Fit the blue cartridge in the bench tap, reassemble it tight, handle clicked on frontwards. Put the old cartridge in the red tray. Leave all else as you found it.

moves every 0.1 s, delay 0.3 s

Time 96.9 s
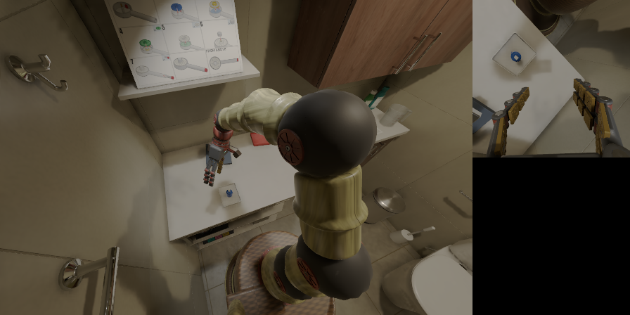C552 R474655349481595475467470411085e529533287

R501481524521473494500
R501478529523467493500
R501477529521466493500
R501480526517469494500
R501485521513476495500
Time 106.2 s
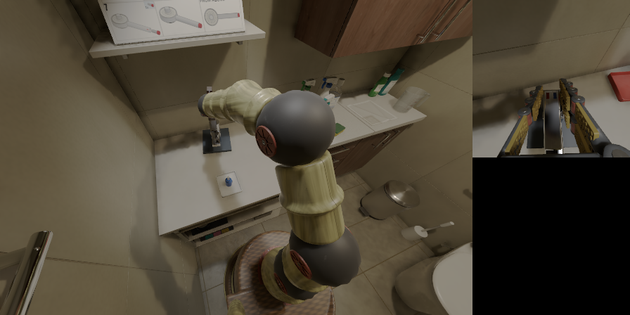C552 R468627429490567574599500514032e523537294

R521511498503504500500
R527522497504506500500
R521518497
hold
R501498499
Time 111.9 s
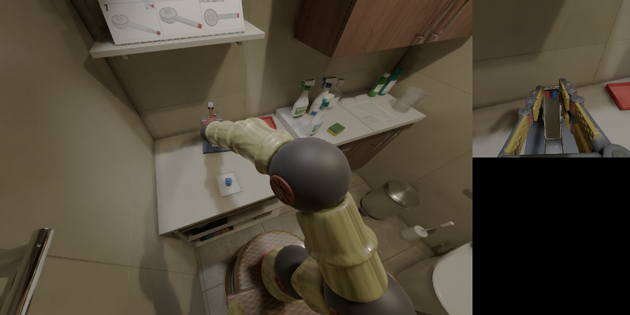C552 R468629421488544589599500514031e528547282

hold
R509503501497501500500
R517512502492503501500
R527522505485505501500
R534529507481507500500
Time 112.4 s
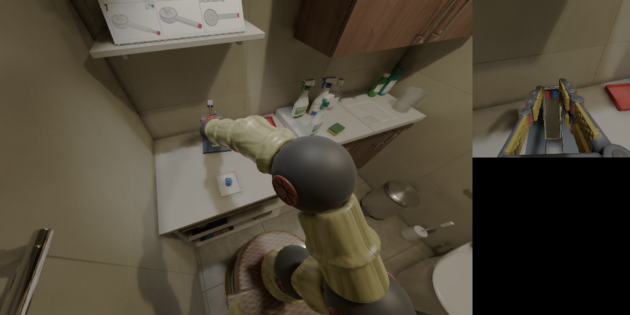C552 R469628421488545589599500513031e528546282

R538531508479508500500
R538532507480508500500
R537530506480508501500
R538532506479508501500
R539532507478508500500
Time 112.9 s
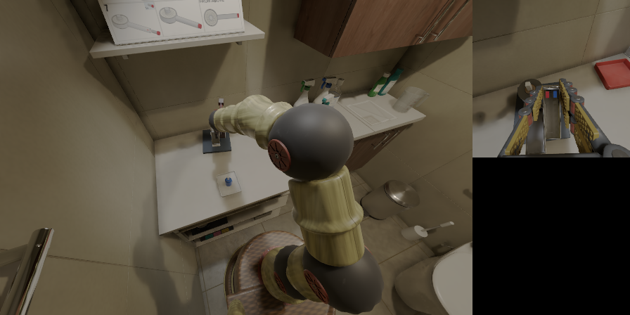C552 R484641424497569573600503502031e526537295

R537535507478508500500
R535538506480507501500
R528539504485506501500
R516536502492503500500
R506528499497501500500
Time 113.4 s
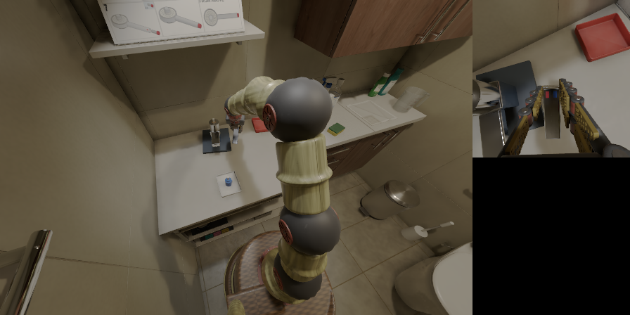C552 R503660428504591541599501486031e527544315

R502521498
R501514499
R501512499
R500507499
hold
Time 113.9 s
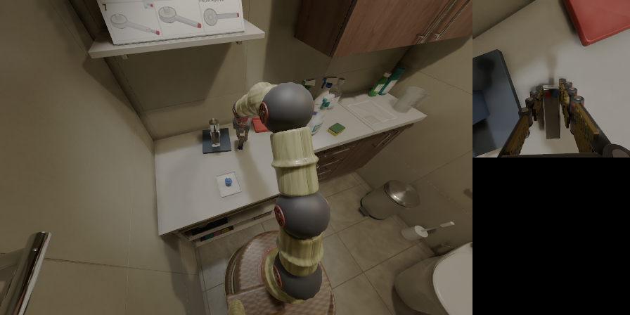C552 R509676429505595530598500482031e527550324

R501498499
hold
hold
R501498500500500500510
hold
R501498499
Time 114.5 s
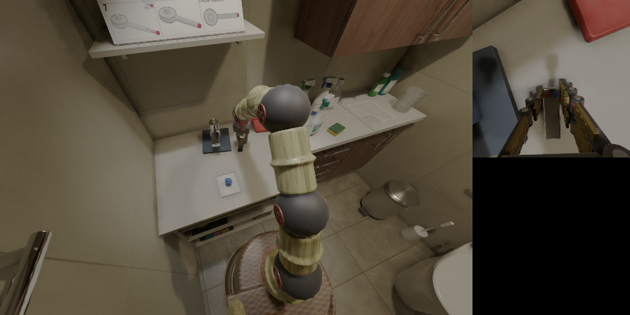C552 R509680429505595530598500482031e527551325

hold
hold
hold
R501494499500500500513
R501485499
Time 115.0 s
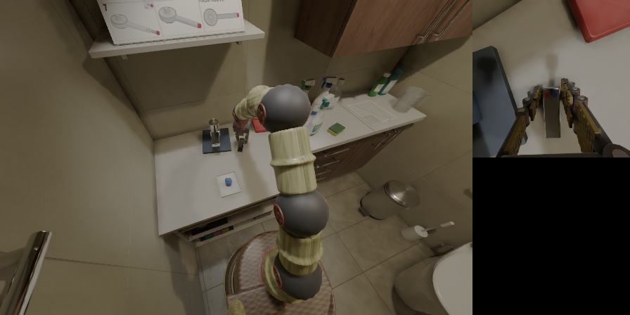C552 R509679429505595530598500482041e527551325

R499473497501500500540
R495463494503499500535
R488458487507497500500
R478456478513495499500
R469456472517494499500
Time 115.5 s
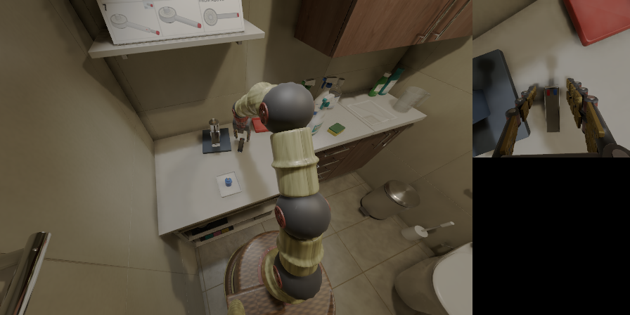C552 R508670428505595532599500483068e527547319

R462456472519493499500
R459462479520493499500
R456470489520493499500
R455477497519493499500
R455483504518493500500
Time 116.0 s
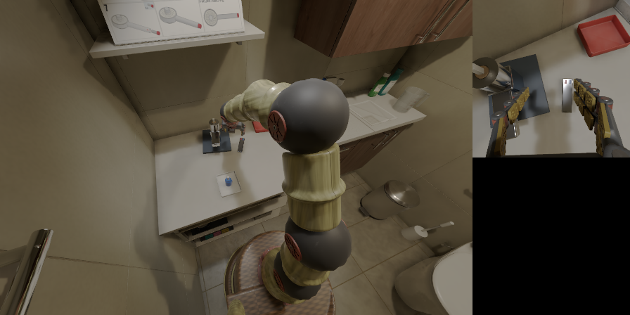C552 R491648417502580560600502495086e527535295

R460490509516493500496
R471501515512495500500
R483510520508497500486
R494517523
R499518522
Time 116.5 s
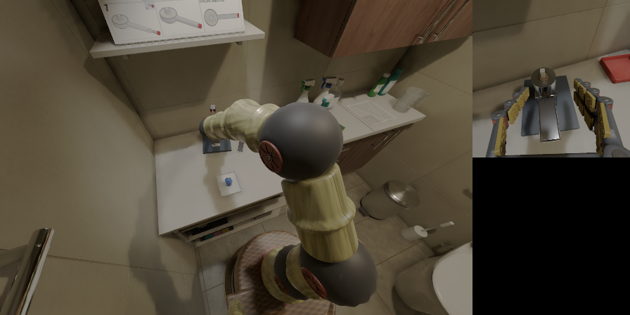C552 R469642419495560580600500506086e522541291

R502514517
R503508511501500501465
R503501505
R502498501500500500500
hold
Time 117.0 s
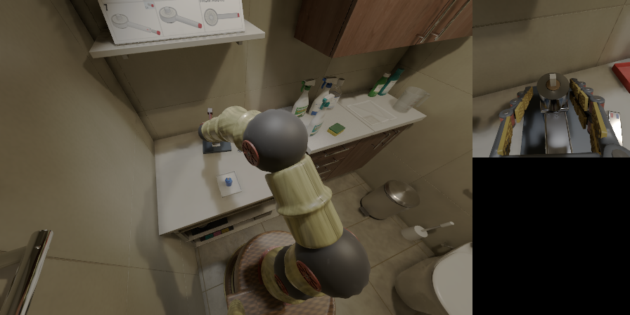C552 R467651428494557582600500508068e518549299

hold
R501499500
hold
hold
hold
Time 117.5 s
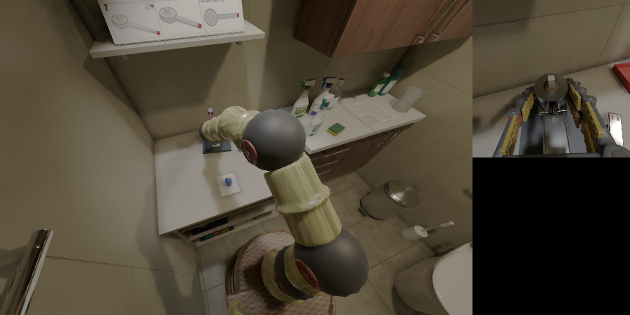C552 R467650429494557582600500508056e517549300

hold
R501490499
R501482499
R501474499
R501472499
R501468500
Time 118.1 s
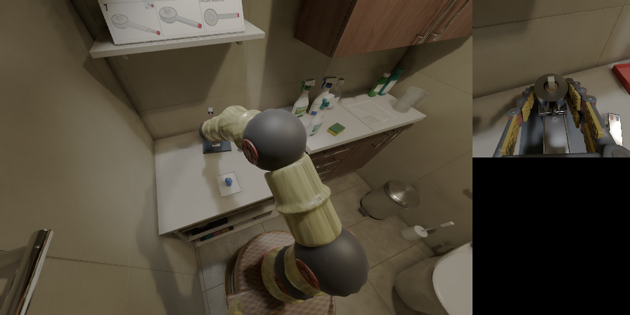C552 R467647429494557582600500508056e518547299

R501466499
R501465497
R500467492
R498477484500498500500
R496490474500497500500
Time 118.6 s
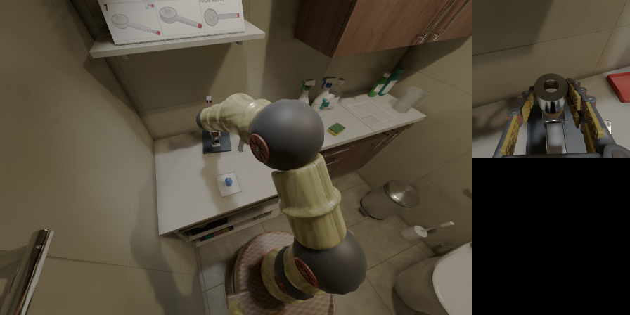C552 R467632429493557582600500508056e521540294

R494504462500495500500
R492512452500494500500
R490519446500493500500
R490523446500493500500
R491532451499494500500
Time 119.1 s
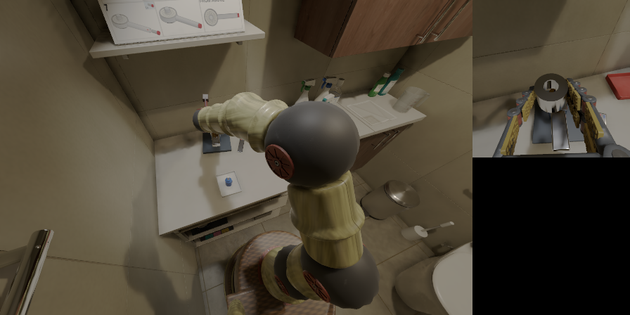C552 R464629413488557581599500514056e526536283

R492540458499494501500
R495549470
R497553481500497500500
R498552489
R499548493
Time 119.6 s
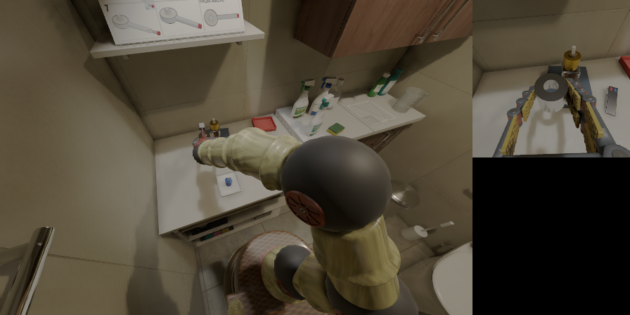C552 R459647391480557580597500524056e528542275

R500539495
R501532497
R502524499
R502519499
R502512499
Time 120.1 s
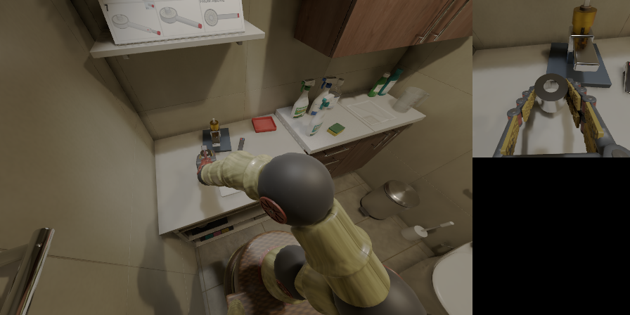C552 R458672387479557580597500526056e522555280

R501508499
R501504499
hold
hold
R501498499500500500500
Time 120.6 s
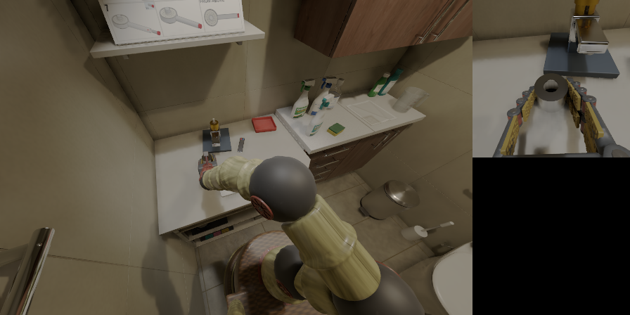C552 R458679387479556580597500526056e520559282

hold
hold
hold
R501498500500500500510
hold
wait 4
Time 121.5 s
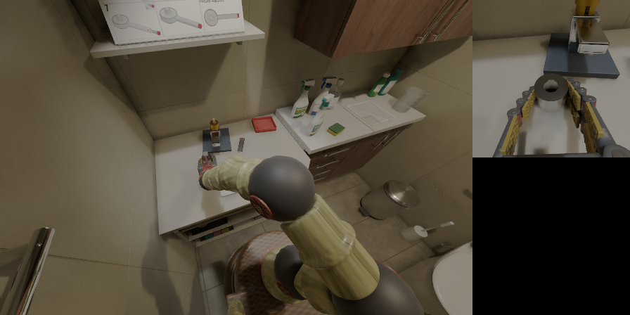C552 R458679387479557580597499526056e520559283

R501495499500500501513
R501488499499499501500
R502478499
R502467499
R502459500499502501500
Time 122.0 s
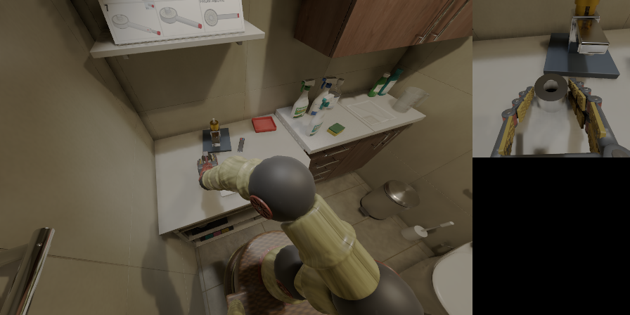C552 R458678387479557580597500526072e521558282

R502450504498505502500
R503446508496508504500
R504446512493512506500
R505452516491516508500
R506463522488522511500
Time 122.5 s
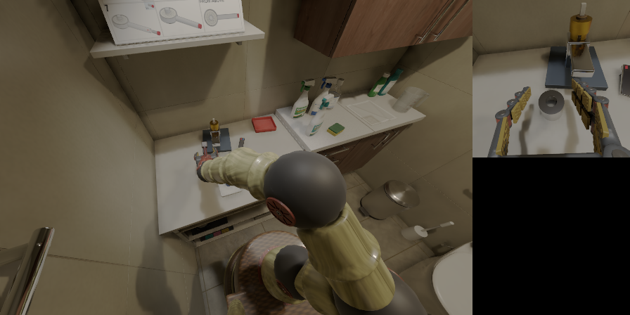C552 R459658388480558579597503522079e526545276

R508474527485527514500
R509483531483530516500
R509489532482532517500
R508492532481533518500
R508493531482533518500
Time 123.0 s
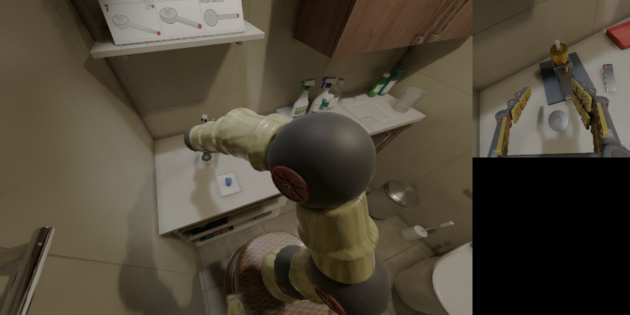C552 R462639399496572570596523483079e522534284

R508494531482533518500
R508494531482532517500
R507493531483531517500
R506495529484529515494
R506499524486524512500
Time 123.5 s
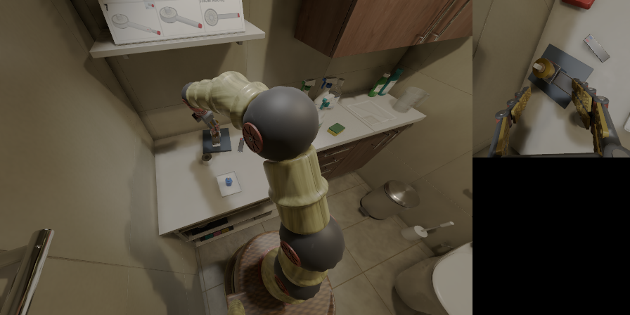C552 R465635416503591541557532424079e516541305

R505507518487518508500
R503518511487511503500
R501526506488506499490
R500527503490502497500
R500521501494500497500
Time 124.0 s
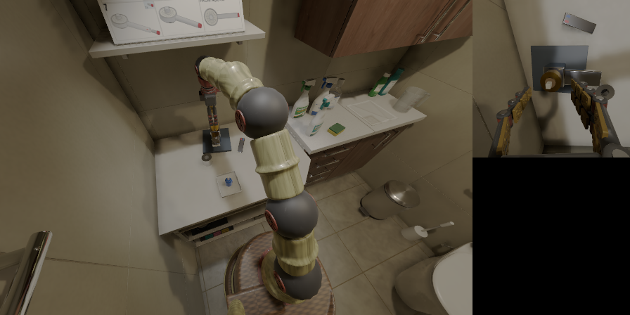C552 R467636429496599513513514402073e513555326

R501515499
R502510498500500499472
R502504498500500500500
hold
R501499500
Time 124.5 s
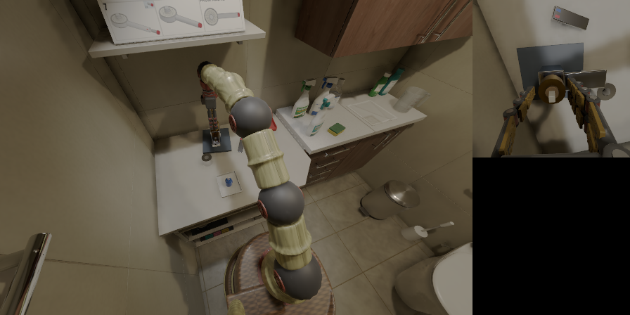C552 R467648430500600500510500400063e510564333

hold
hold
hold
hold
hold
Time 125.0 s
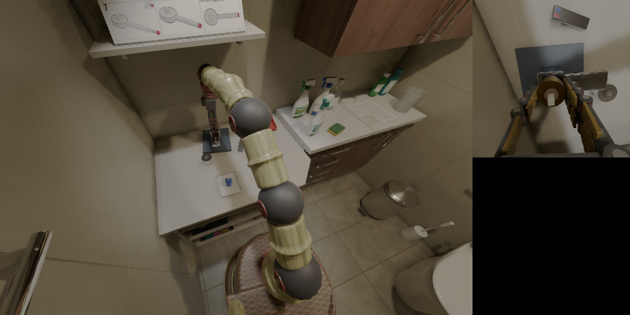C552 R467649430500600500510500400049e510564334

hold
R501499499500477500500
R501499499500453500500
R501499500500443500500
R501499500501442500500
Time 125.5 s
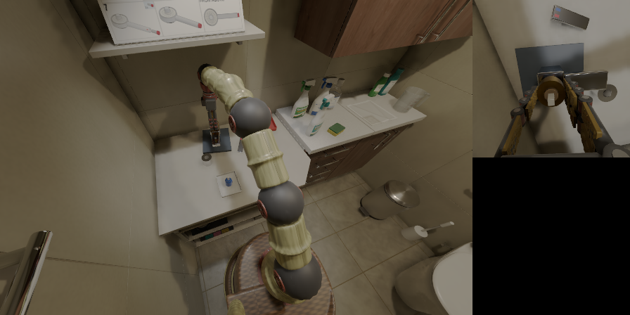C552 R467649430500600500521500402048e510564334

R501499500501442500500
R501499500501442500500
R501499501501442500500
R500499501501446500510
R500499501501464500500
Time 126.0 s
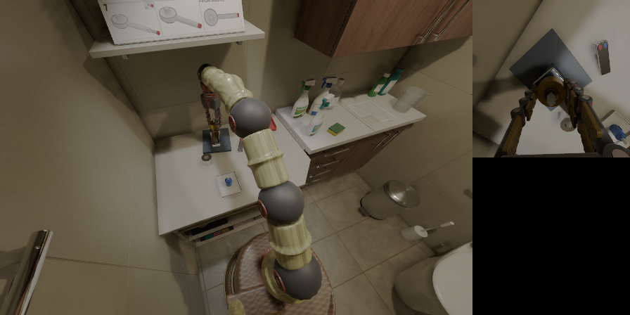C552 R467649430500600500595500469048e510565335

R500499501501485500500
hold
hold
hold
hold
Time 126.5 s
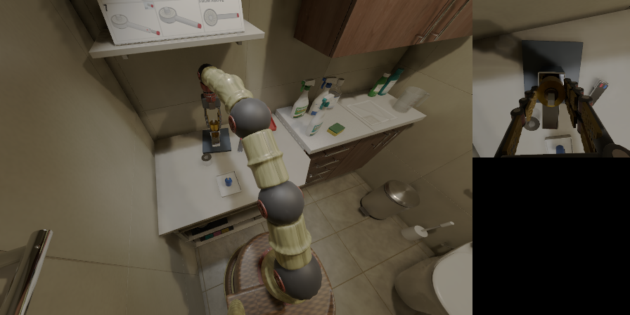C552 R467649430500600500598500521050e510565335

hold
hold
hold
hold
hold
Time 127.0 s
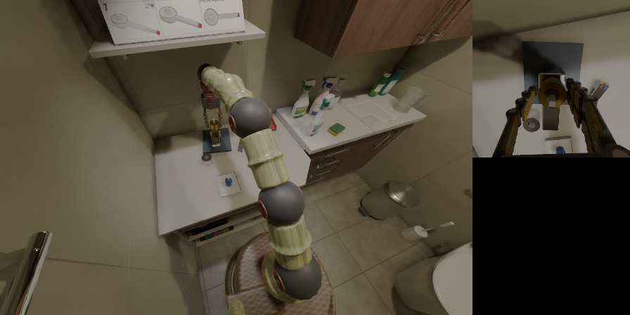C552 R467649430500600500598500521058e510564334

R501498499500521500500
R501498499500543500500
R501498499500553501500
R501498499500554501500
R502498499500554500500
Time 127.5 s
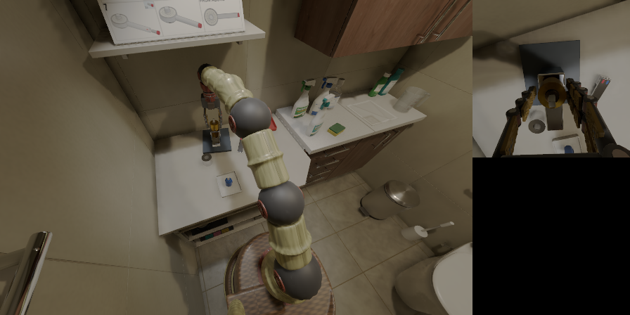C552 R467649430500600500600500491058e510565334

R502499498500554500500
R501499498500553500500
R501498499500553501500
R501498499500554501500
R502498499500554500500
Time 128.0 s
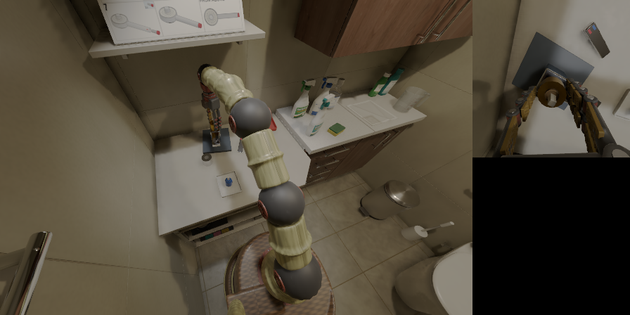C552 R467650430500600500548500413058e510564334

R502498499499554500500
R501498499500554501500
R501498499500553501500
R501497499500553500500
R502498499500554500500
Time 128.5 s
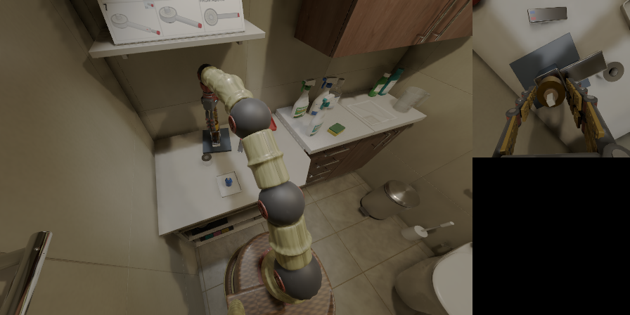C552 R467650430500600500454500411058e510565334

R501499499500554501500
R501498499500554501500
R502497499500553501500
R502498499499553500500
R501498499499554500500
